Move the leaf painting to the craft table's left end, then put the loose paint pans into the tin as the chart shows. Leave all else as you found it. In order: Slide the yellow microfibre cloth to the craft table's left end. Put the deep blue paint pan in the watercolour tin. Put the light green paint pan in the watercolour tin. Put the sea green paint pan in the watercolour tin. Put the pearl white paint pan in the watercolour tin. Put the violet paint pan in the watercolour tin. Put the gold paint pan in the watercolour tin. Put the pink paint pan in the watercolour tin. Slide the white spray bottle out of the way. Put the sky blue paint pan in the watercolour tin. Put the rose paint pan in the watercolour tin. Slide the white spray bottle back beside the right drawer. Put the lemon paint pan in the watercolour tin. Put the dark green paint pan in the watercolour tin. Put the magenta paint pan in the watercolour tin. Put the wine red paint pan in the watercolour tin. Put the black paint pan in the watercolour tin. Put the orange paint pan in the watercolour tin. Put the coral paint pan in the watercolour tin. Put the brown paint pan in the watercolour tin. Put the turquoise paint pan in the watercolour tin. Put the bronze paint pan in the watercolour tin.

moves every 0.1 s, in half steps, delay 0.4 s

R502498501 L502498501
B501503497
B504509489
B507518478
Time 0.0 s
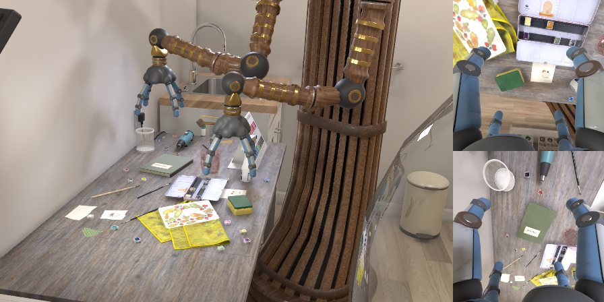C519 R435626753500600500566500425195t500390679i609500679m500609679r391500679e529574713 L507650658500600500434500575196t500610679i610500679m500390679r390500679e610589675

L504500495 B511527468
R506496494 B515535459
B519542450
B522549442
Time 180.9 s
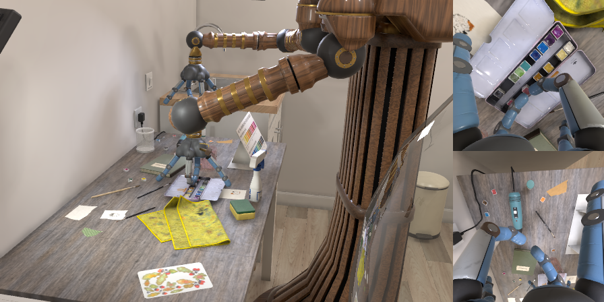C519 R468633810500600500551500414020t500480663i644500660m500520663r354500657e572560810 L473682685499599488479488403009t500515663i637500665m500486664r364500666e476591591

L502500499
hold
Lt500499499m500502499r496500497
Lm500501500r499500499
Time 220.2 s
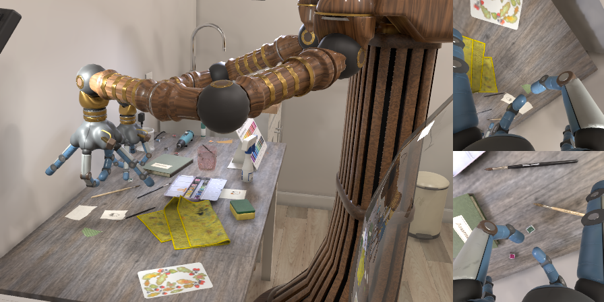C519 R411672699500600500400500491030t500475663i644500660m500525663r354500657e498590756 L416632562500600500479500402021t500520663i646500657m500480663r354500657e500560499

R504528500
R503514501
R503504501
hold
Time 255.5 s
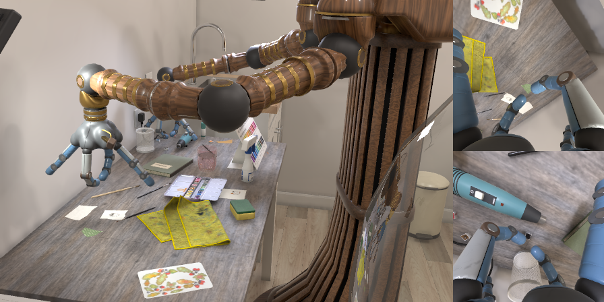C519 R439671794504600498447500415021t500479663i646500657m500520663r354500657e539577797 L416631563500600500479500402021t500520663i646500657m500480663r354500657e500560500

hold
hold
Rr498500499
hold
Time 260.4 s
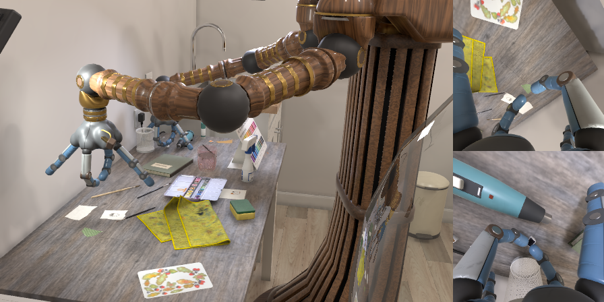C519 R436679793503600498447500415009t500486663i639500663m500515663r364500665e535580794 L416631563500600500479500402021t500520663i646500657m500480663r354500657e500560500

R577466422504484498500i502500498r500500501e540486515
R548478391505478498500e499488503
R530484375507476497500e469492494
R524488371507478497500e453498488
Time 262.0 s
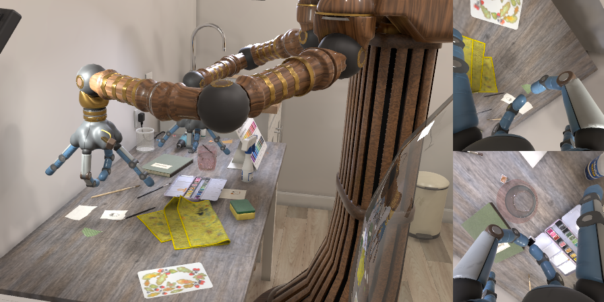C519 R473660712500599513480513403009t500486663i636500666m500515663r364500665e528578791 L416632562500600500479500402021t500520663i646500657m500480663r354500657e500560500

R511528506
R503508503
hold
hold
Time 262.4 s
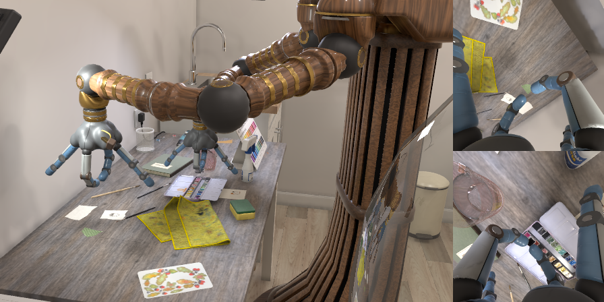C519 R480675700501599513480513403009t500486663i636500666m500515663r364500665e524589783 L416632562500600500479500402021t500520663i646500657m500480663r354500657e500560500

R503498501
hold
hold
hold
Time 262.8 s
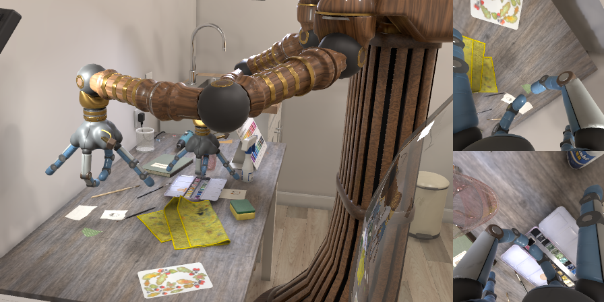C519 R481679700500599513480513403009t500486663i636500666m500515663r364500665e526591783 L416632562500600500479500402021t500520663i646500657m500480663r354500657e500560500

hold
hold
R501500502
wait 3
R516502497502500504500
R530506493505500507500
R522508495
R508510499
R503510501
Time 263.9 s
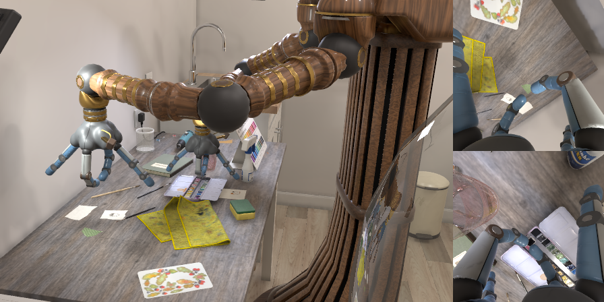C519 R481679700500599513480512403009t500486663i636500666m500515663r364500665e526591784 L416632562500600500479500402021t500520663i646500657m500480663r354500657e500560500

R503506501t500502498
R504502500
R508500499
hold
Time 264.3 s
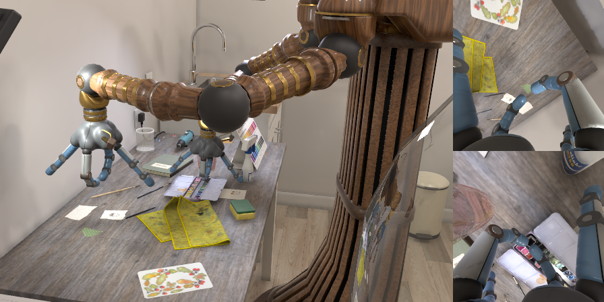C519 R485681699498599515480514403009t500486663i636500666m500515663r364500665e527592783 L416631562500600500479500402021t500520663i646500657m500480663r354500657e500560500

R504500500
hold
R503502501
R501502502493500499500
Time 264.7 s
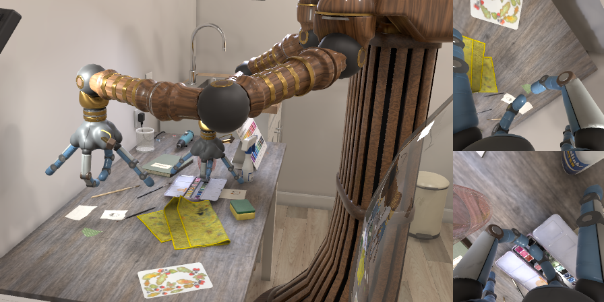C519 R486682699498599515480514403009t500487663i636500666m500515663r364500665e527593783 L416632562500600500479500402021t500520663i646500657m500480663r354500657e500560500

R499500503488500497500
R499498503491500495500
R499498503498502495500
hold
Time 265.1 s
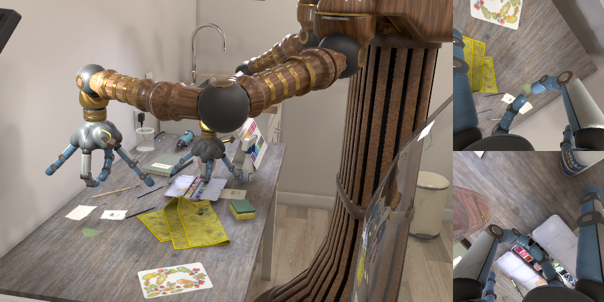C519 R486682699498599515480514403009t500487663i636500666m500516663r364500665e527593783 L416632562500600500479500402021t500520663i646500657m500480663r354500657e500560500

hold
R502500499
hold
Rt500501500i504500497m500498499 L503498497
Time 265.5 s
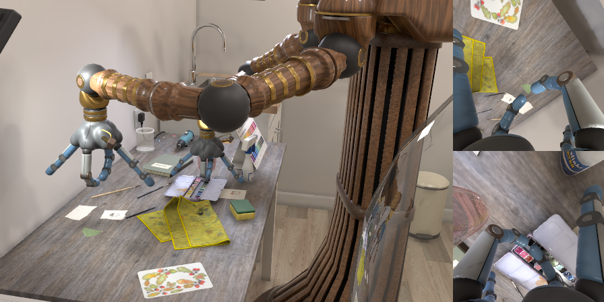C519 R486682699501600509480509403009t500487663i636500666m500516663r364500665e530593785 L416631562500600500479500402021t500520663i646500657m500480663r354500657e500560500

Ri501500499m500499500 L500498471
R501496502t500499500i499500500m500501500 L500498441
R500486500t500498500i499500501m500502500 L500498415
R500476496t500497500i497500502m500503500 L498498396e533492470
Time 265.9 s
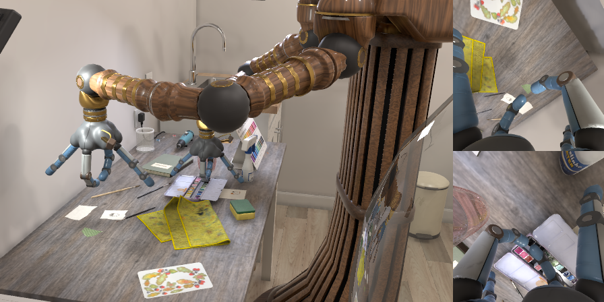C519 R486682699502600509479509403009t500487663i636500666m500516663r364500665e530593785 L416632562500600500479500402021t500520663i646500657m500480663r354500657e500560500

R495474483t500494500i505500496m500504500r495500497 L497498390e530492474
R489472470i507500494r493500495 L498498392e529494476
R490454478r493500495 L498498407e521498484
R497432493i509500493r495500496 L499498428e513496490
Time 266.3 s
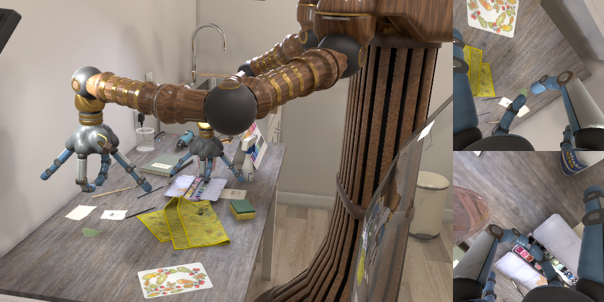C519 R485682700502600509479509403010t500486663i635500666m500516663r364500665e530592785 L415632554500600500478500402021t500520663i646500657m500480663r354500657e505560495

R501404502i505500496e477454508 L501496462
R501384502i505500496r499500499
R493376503497500499500i503500497 L503496501
R482380508493500499500
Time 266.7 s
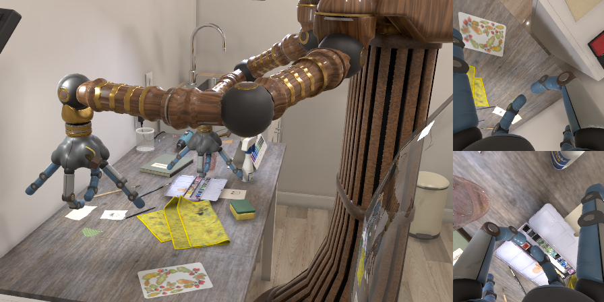C519 R483674695502600509479509403020t500480663i639500664m500520663r357500661e525591783 L414632527500600501478501402021t500520663i646500657m500480663r354500657e512559489

R453398517489500500500r498500498
R425424522489500500500
R416454524492500501500e487470501
R425478522495500502500e488482497
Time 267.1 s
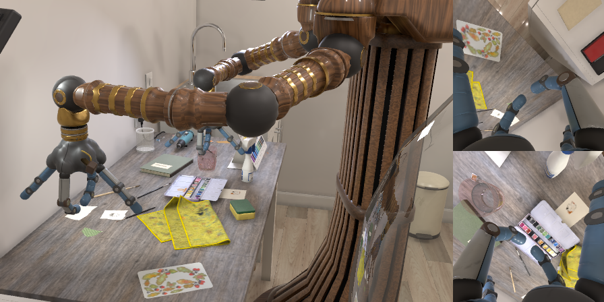C519 R482650695501600509479509403020t500480663i645500659m500520663r356500659e521580785 L414632522500600501478501402021t500520663i646500657m500480663r354500657e513558488

R456492515496500502500e492492497
hold
hold
hold
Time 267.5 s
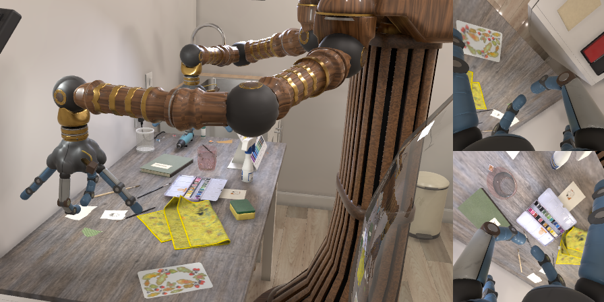C519 R468633698501600501480502402020t500480663i646500657m500520663r356500660e520572787 L414632522500600500479500402021t500520663i646500657m500480663r354500657e513558488

hold
R501500502
hold
R501500502 L501498502
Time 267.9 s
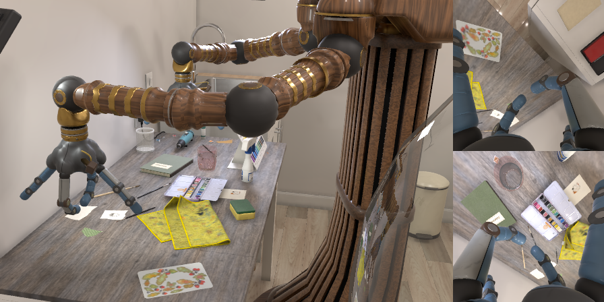C519 R463632700500600500480500402020t500480663i646500657m500520663r356500660e519571787 L414632522500600500479500402021t500520663i646500657m500480663r354500657e513558488

hold
hold
hold
B499497500
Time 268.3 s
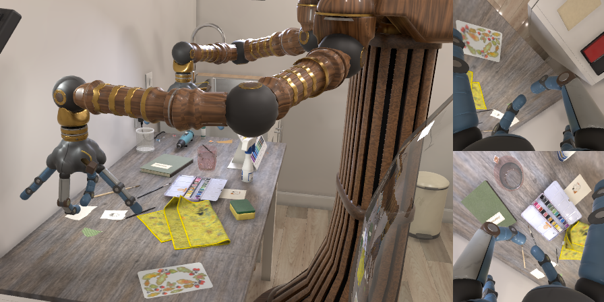C519 R462632700500600500480500402020t500480663i646500657m500520663r356500660e519571788 L414632522500600500479500402021t500520663i646500657m500480663r354500657e513558488

B498489500
B496477501
B494465501
B492455501
B490447501
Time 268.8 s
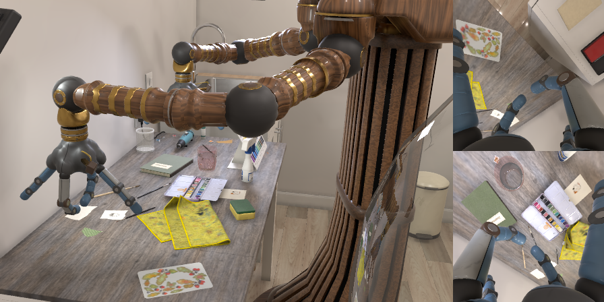C519 R462632700500600500480500402020t500480663i646500657m500520663r356500660e519571788 L414632522500600500479500402021t500520663i646500657m500480663r354500657e513558489

B489441502
B488439502
B489439502
B489440502
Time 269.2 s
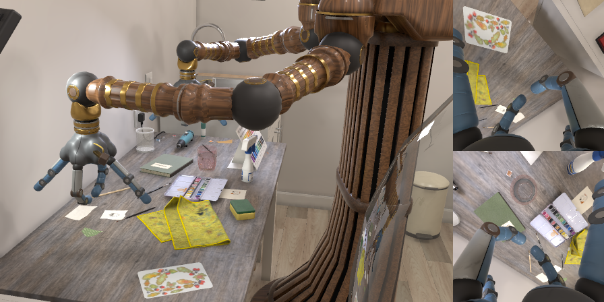C519 R466632717500600500480500402020t500480663i646500657m500520663r356500660e523571802 L418632539500600500479500402021t500520663i646500657m500480663r354500657e517558502

B490444502
B491452501
B493461501
B495471501
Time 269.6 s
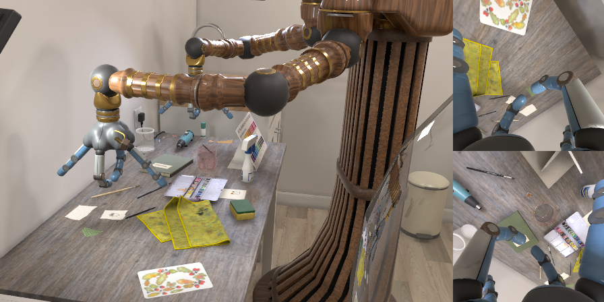C519 R471632740500600500480500402020t500480663i646500657m500520663r356500660e527571828 L424632562500600500479500402021t500520663i646500657m500480663r354500657e524558528

B497482501
hold
hold
hold
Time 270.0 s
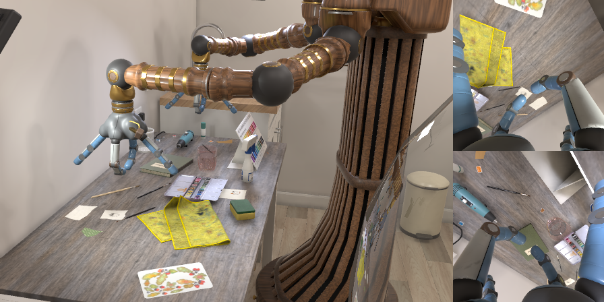C519 R476632763500600499481499402020t500480663i646500657m500520663r356500660e531571849 L430631585500600500480500402021t500520663i646500657m500480663r354500657e529558550

hold
hold
hold
hold
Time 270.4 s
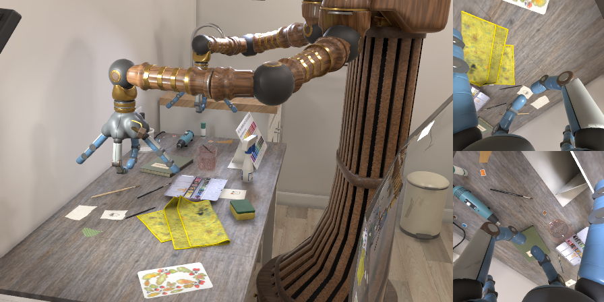C519 R477632765500600500481500402020t500480663i646500657m500520663r356500660e532571853 L430632586500600500480500402021t500520663i646500657m500480663r354500657e530558554

hold
hold
R506498530500510500500
R512498564500524500500
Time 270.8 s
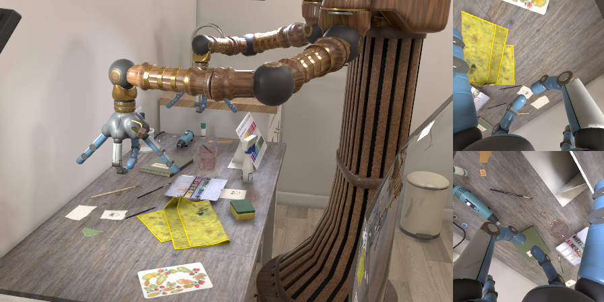C519 R477632765500600500481500402020t500480663i646500657m500520663r356500660e532571853 L431632587500600500480500402021t500520663i646500657m500480663r354500657e530558554

R517500591501540502500
R520500604501552502500e580508544
R519498607500560500500e583506543
R517500601500562500500e577510533
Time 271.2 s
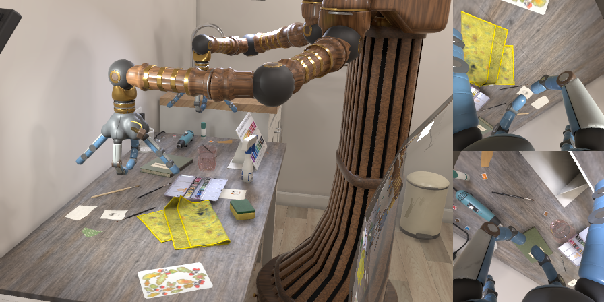C519 R477632769500600500475500403020t500480663i646500657m500520663r356500660e534571855 L430632586500600500480500402021t500520663i646500657m500480663r354500657e530558554

R516502593503562501500e567508526
R516504589503564501500
R514510585502564499500
R514520583502562499500
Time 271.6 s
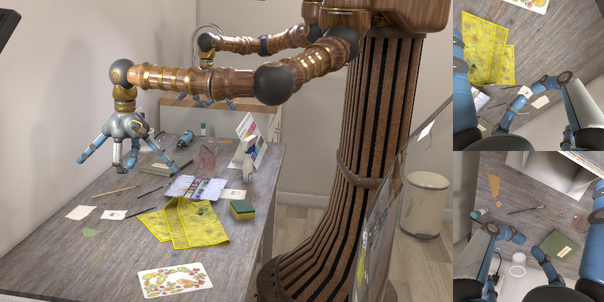C519 R481632789499600500444500417020t500480663i646500657m500520663r356500660e552573864 L431631587500600500480500402021t500520663i646500657m500480663r354500657e531558554

R513540571503562501500
R511560556503564501500e539542494
R507580536503564501500e524550485
R504592520502562499500
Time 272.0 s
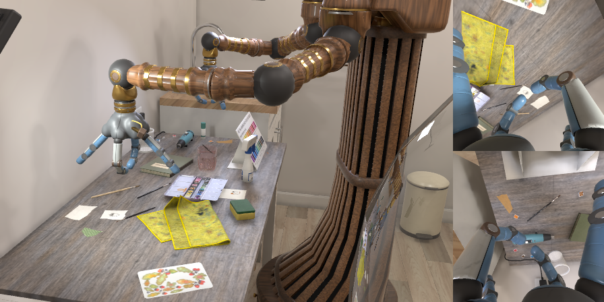C519 R484634811499600501409500460020t500480663i646500657m500520663r356500660e568576869 L431632586500600500480500402021t500520663i646500657m500480663r354500657e530558554

R503600507502558499500
R503600503504552500500
R502586499503538501500
R501566497501524502500e504536479
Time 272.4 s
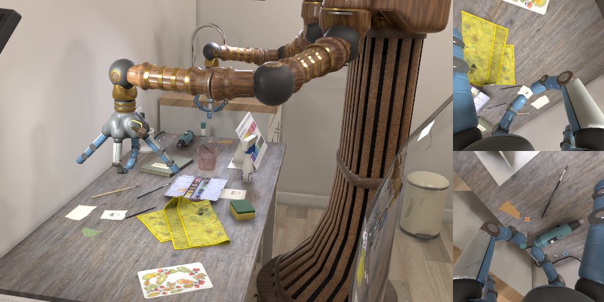C519 R486649822500600502400500508020t500480663i646500657m500520663r356500660e578586868 L431632587500600500480500402021t500520663i646500657m500480663r354500657e530558554

R504536498503512501500
hold
hold
R500498500
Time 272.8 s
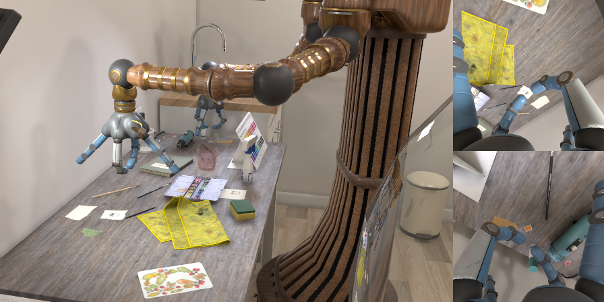C519 R486669823502600502409501542020t500480663i646500657m500520663r356500660e581601861 L430632587500600500480500402021t500520663i646500657m500480663r354500657e530558554

hold
hold
hold
hold
hold
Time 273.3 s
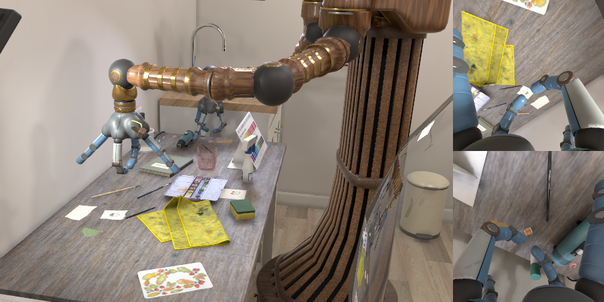C519 R486672823502600504411500545020t500480663i646500657m500520663r356500660e582602860 L431632586500600500480500402021t500520663i646500657m500480663r354500657e530558554

R504498498
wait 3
R503516501
R505534502502502499500
R507540501504502498500
R504540500
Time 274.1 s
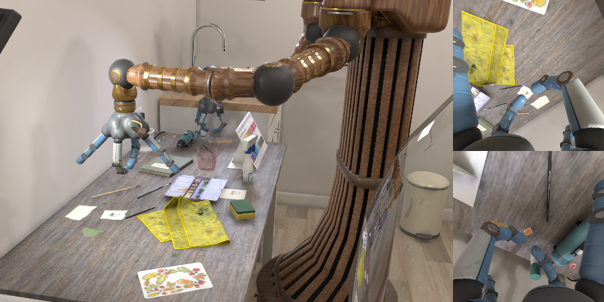C519 R486672823502600504411500545020t500480663i646500657m500520663r356500660e582603860 L431632586500600500480500402021t500520663i646500657m500480663r354500657e530558554

R504534498
R503524501
R503512501
hold
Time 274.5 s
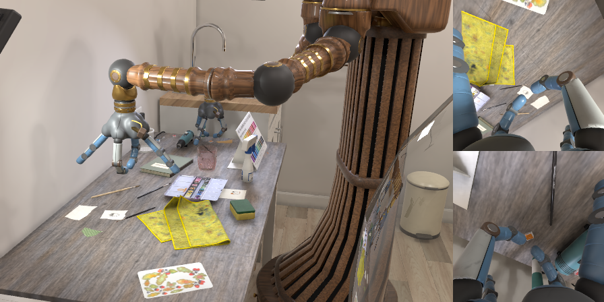C519 R487679823503600505411500546020t500480663i646500657m500520663r356500660e582605859 L431632586500600500480500402021t500520663i646500657m500480663r354500657e530558554

hold
hold
Rt500505500m500495500r498500498
hold
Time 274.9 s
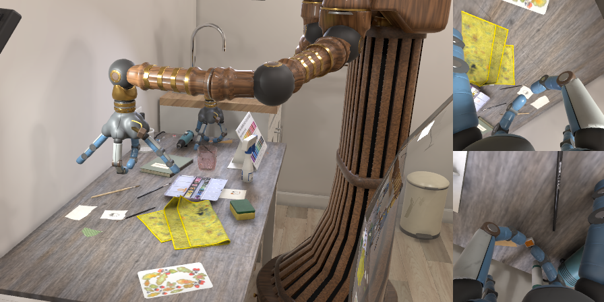C519 R487684823503600505411500546020t500480663i646500657m500520663r356500660e583607857 L431632586500600500480500402021t500520663i646500657m500480663r354500657e530558554

Rt500505500m500495500
Rt500505500m500494500
Rt500505500m500494500
Rt500501500m500499499
Rt500501497i497500503m500497496r499500499
Ri494500505m500497496r500499500
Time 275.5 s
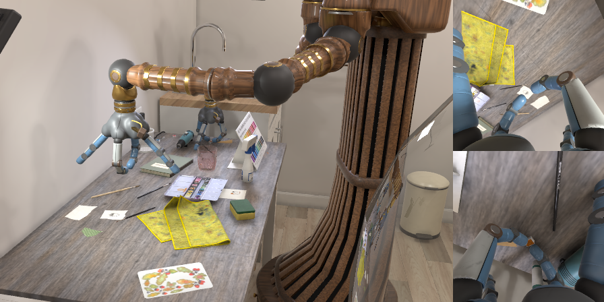C519 R487684823503600505411500546011t500485663i646500657m500516663r357500660e583607857 L431632586500600500480500402021t500520663i646500657m500480663r354500657e530558554

Rr501500501
Rt500502499m500498499
Ri497500503
hold
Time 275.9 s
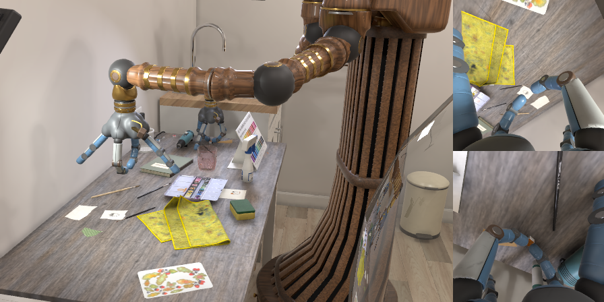C519 R487684823503600505411500546009t500486664i646500658m500514664r357500661e583607857 L431632586500600500480500402021t500520663i646500657m500480663r354500657e530558554

hold
R503486501i501500499m500497498r501500500
R500472500e488486507
R496454491e478480509
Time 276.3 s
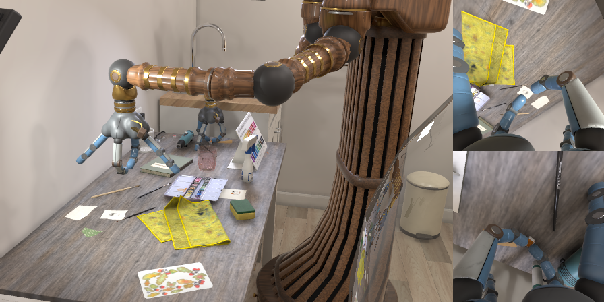C519 R487684823503600505411500546009t500486663i640500663m500514663r359500662e583607857 L431632586500600500480500402021t500520663i646500657m500480663r354500657e530558554

R488440477r503500502
R472436449
R459442424
R449464404499492498500e400494473
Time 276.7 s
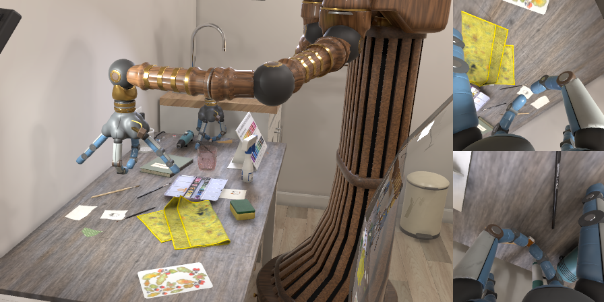C519 R487681823503600505411500546009t500486663i638500665m500514664r360500663e583606858 L431632587500600500480500402021t500520663i646500657m500480663r354500657e530558554

R445484395499480498500e392492465
R442494394499468498500e391490459
R442496394497460499500e394486454
R442496394496452500500e396480450
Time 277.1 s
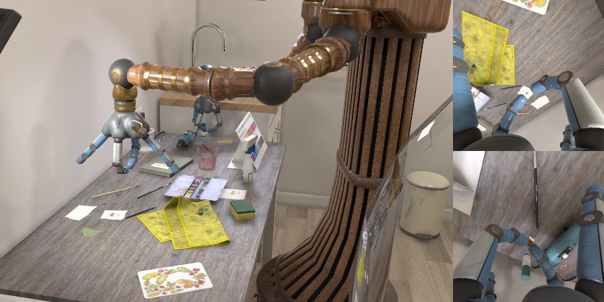C519 R483669815502600505411500546009t500486663i637500665m500514664r362500664e572603857 L431631587500600500480500402021t500520663i646500657m500480663r354500657e530558554

R444498393496446500500e398478443
R446500393497442497500e399476436
R448500392497438497500e402472428
R457498388497436497500e410472425
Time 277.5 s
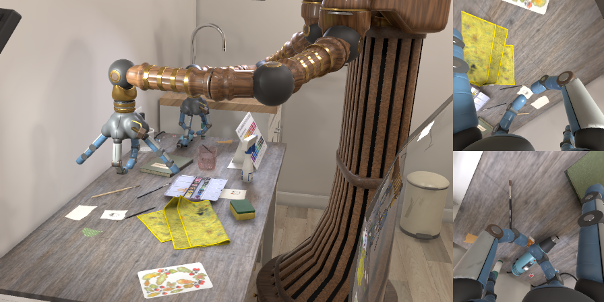C519 R468666789504600505403502525009t500486663i637500665m500514664r363500664e548601849 L430632586500600500480500402021t500520663i646500657m500480663r354500657e530558554

R470498387497436497500e417474422
R490498383497436497500e430480421
R507498382499436498500e438482420
R522498382499438498500e446486419
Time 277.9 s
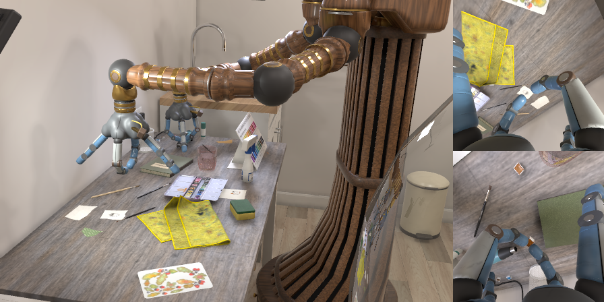C519 R457666768505600505401505487009t500486663i637500665m500514664r363500664e526595836 L431632586500600500480500402021t500520663i646500657m500480663r354500657e530558554

R532498385498440496500e452488418
R536498385500444496500e455486415
R538500384501448497500e459490409
R538500384501454497500e466492404
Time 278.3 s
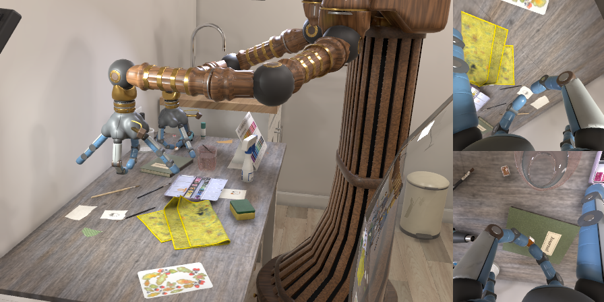C519 R451666739506600507423509436009t500486663i637500665m500514664r363500664e510590819 L430632586500600500480500402021t500520663i646500657m500480663r354500657e531558554

R540500385499460498500e471494401
R540502385500472500500e479500400
R538510390500486500500e487506397
R533528404498494501500e495514406
